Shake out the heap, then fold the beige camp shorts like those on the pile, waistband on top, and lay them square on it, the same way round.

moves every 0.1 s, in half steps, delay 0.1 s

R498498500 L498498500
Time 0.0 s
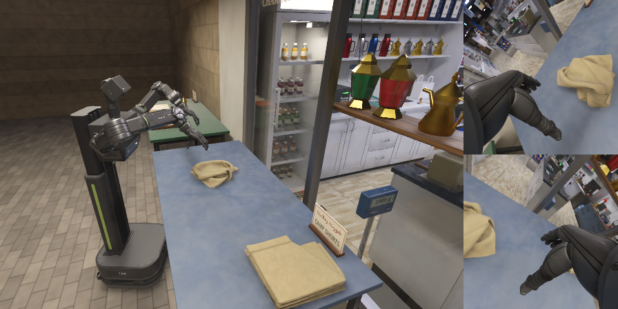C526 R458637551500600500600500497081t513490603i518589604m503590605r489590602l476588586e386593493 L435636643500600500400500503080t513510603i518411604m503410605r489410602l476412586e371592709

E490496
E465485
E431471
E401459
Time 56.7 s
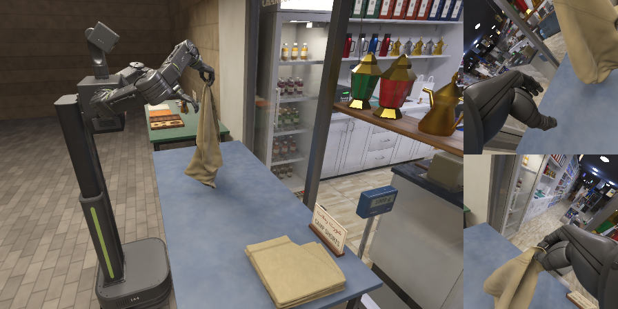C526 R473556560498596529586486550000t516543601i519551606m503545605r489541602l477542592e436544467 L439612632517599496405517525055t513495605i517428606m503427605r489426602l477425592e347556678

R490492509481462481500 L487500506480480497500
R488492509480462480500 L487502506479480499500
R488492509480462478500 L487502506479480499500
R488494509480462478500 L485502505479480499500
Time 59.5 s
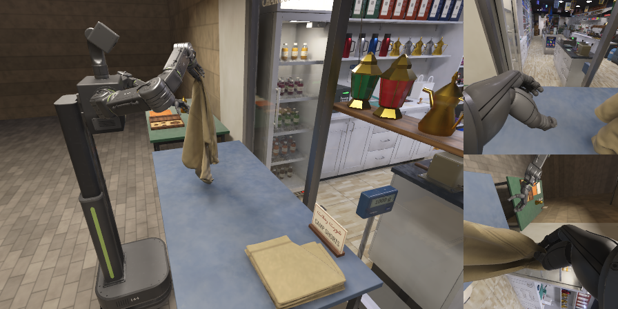C526 R464552568556575536452494587000t517543600i519552606m503544604r489540602l477542592e438550467 L428614638547571448422507438055t513495605i517428606m503427605r489426602l477425592e323570679

R485498499504466478500 L486502503480480497500
R488498498502474484500
R492498497 L494500500492492499500
hold
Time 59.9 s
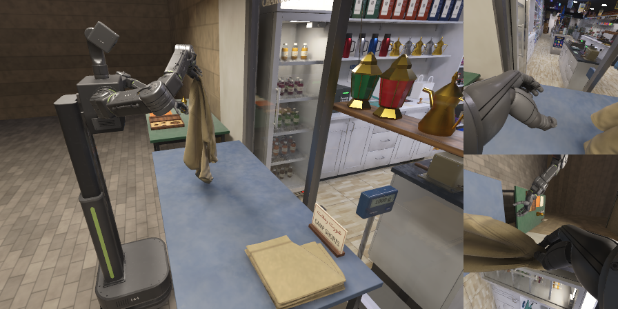C526 R462552568557568547437499578000t517543600i519552607m503544604r489540602l477542592e438553466 L427615638553565446428501430055t513495605i517428606m503427605r489426602l477425592e320570678

L496498499498498499500
hold
hold
hold
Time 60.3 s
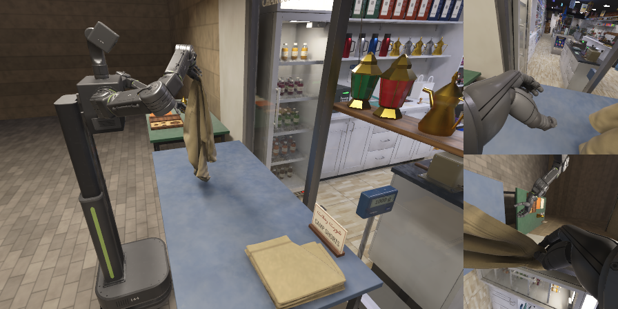C526 R462552568557567548436500577000t517543600i519552607m503544604r489540602l477542592e439553466 L426615638554565446429500429055t513495605i517428606m503427605r489426602l477425592e320570678

hold
hold
hold
R497498497
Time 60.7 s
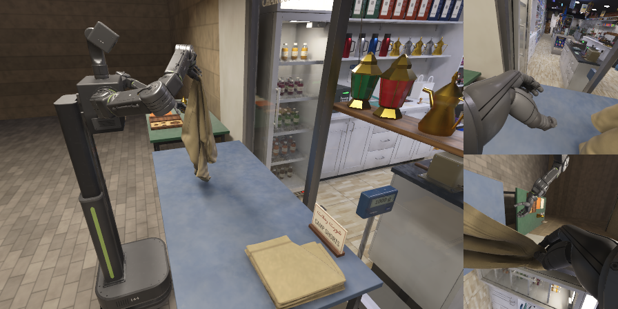C526 R462552568557567548436500577000t517543600i519552607m503544604r489540602l477542592e439553466 L426615638554565446429500429055t513495605i517428606m503427605r489426602l477425592e320570678

hold
hold
hold
hold
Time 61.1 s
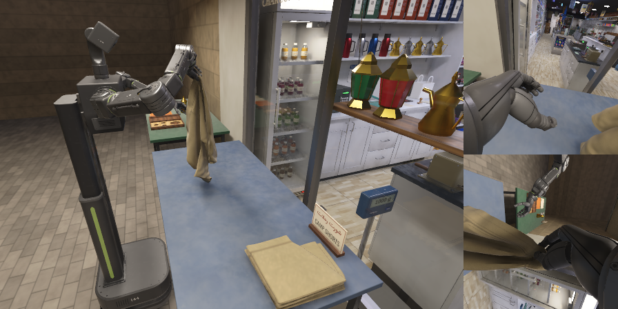C526 R462552568557567548436500577000t517543600i519552607m503544604r489540602l477542592e439553466 L426615638554565446429500429055t513495605i517428606m503427605r489426602l477425592e320570678

hold
hold
hold
hold
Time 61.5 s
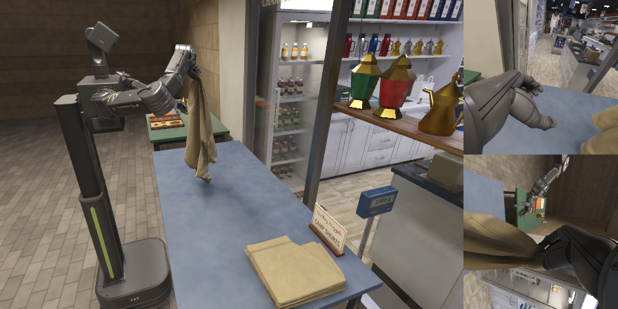C526 R462552568557567548436500577000t517543600i519552607m503544604r489540602l477542592e439553466 L426615638554565446429500429055t513495605i517428606m503427605r489426602l477425592e320570678

hold
hold
hold
hold
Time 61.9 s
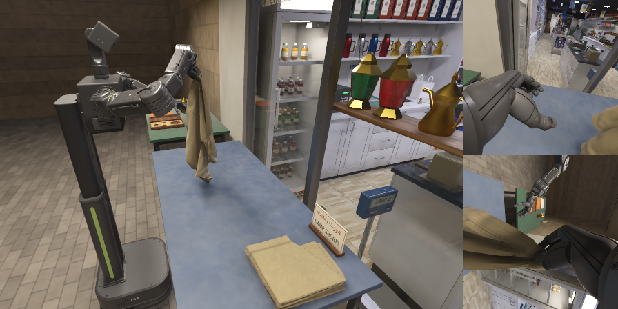C526 R462552568557567548436500577000t517543600i519552607m503544604r489540602l477542592e439553466 L426615638554565446429500429055t513495605i517428606m503427605r489426602l477425592e320570678

hold
hold
hold
hold
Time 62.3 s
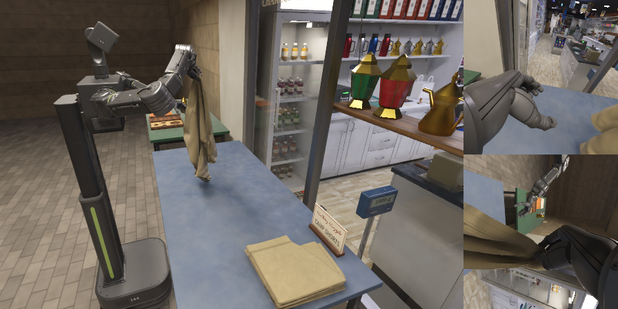C526 R462552568557567548436500577000t517543600i519552607m503544604r489540602l477542592e439553466 L426615638554565446429500429055t513495605i517428606m503427605r489426602l477425592e320570678

hold
hold
hold
hold
